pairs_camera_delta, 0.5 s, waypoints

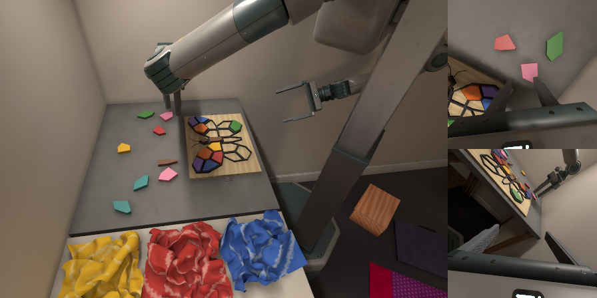R 268 -199 1141, -93 24 27, -23 -97 5, 128. L -229 -179 1113, -4 72 69, -74 -48 46, 61. Base. Camera 691, 5 -72 -69

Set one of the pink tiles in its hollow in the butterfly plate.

R: position x=+0 y=+0 z=+0 rotation rx=+0.1 ry=+0.0 rz=+0.0 | L: position x=-27 y=+7 z=+14 rotation rx=+0.1 ry=+0.2 rz=+0.9 | base forward=+0 left=+0 turn_left=+0.0
